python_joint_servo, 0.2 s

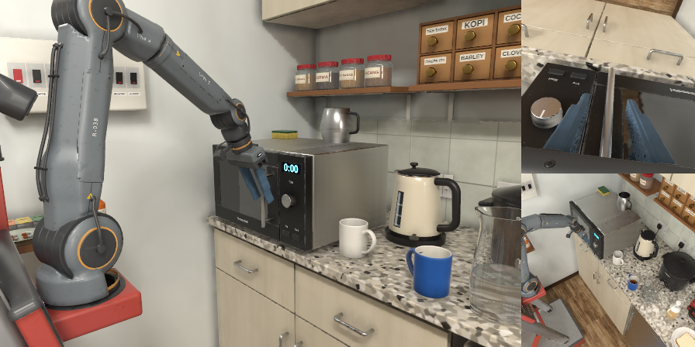R joints -16 4 119 -10 34 21, 593 125 158, 42 2 -91, -4 100 0, 50. Torso joints 602. Camera -105 -777 432, 60 78 -18, 79 -61 -2
arm.servo_j([-0.275, 0.062, 2.080, -0.178, 0.585, 0.365])
arm.gripper.move(0.050)
torso.move(0.602)

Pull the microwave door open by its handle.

arm.servo_j([-0.273, 0.078, 2.074, -0.181, 0.568, 0.367])
